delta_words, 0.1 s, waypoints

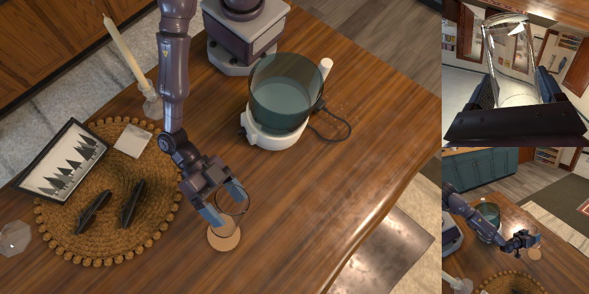R -20 552 72, 61 33 -72, 59 41 69, 69. Camera 743, -6 93 35, 100 6 0

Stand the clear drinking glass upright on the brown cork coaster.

R left 10 down 25 near 23 tipaway 10 cw 5 tipright 7 close 10
